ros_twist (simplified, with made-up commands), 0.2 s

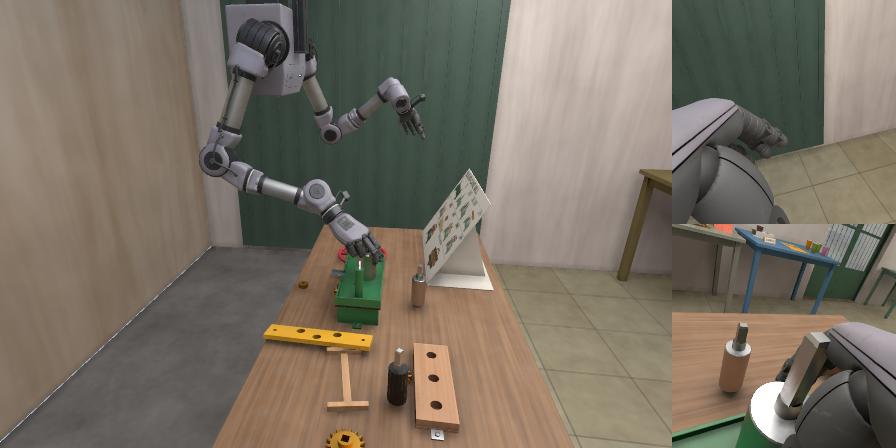R 364 -370 938, 33 14 -93, 71 -69 15, 65, tips 15 7 125, 24 86 126, 5 87 126, -11 40 66, -27 38 59. L 525 367 1171, 49 11 -86, 6 -99 -9, 96, tips 15 12 123, 26 -105 124, 5 -106 125, -16 -106 122, -40 -102 103. Base. Camera 442 -1392 1429, -15 92 -36, 99 16 0

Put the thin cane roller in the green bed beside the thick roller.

right_twist: {linear: {x: -0.006, y: 0.004, z: 0.000}, angular: {x: 0.00, y: 0.00, z: 0.00}}
right_gripper: {position: 0.065}
right_thumb: {thumb_x: 0.000, thumb_y: 0.000, thumb_z: 0.000}
right_index: {index_x: 0.000, index_y: 0.000, index_z: 0.000}
right_middle: {middle_x: 0.000, middle_y: 0.000, middle_z: 0.000}
right_ring: {ring_x: 0.000, ring_y: 0.000, ring_z: 0.000}
right_little: {little_x: 0.000, little_y: 0.000, little_z: 0.000}
left_twist: {linear: {x: 0.000, y: 0.000, z: 0.000}, angular: {x: 0.00, y: 0.00, z: 0.00}}
left_gripper: {position: 0.096}
left_thumb: {thumb_x: 0.000, thumb_y: 0.000, thumb_z: 0.000}
left_index: {index_x: 0.000, index_y: 0.000, index_z: 0.000}
left_middle: {middle_x: 0.000, middle_y: 0.000, middle_z: 0.000}
left_ring: {ring_x: 0.000, ring_y: 0.000, ring_z: 0.000}
left_little: {little_x: 0.000, little_y: 0.000, little_z: 0.000}
cmd_vel: {linear: {x: 0.000, y: 0.000}, angular: {z: 0.00}}
